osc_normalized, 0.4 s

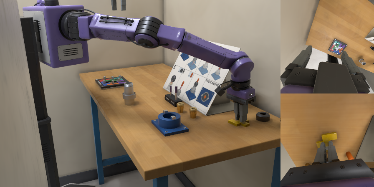R 473 -711 887, 13 -1 -99, 11 99 0, 12. L 541 240 1272, 0 0 -100, 0 -100 0, 94. Base. Camera -405 -1316 1333, 54 78 -32, 81 -58 -4

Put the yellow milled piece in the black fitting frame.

[-0.004, 0.016, 0.241, 0.003, 0.000, 0.014, 1.00, 0.000, 0.000, 0.000, 0.000, 0.000, 0.000, -1.00, 0.000, 0.000, 0.000]
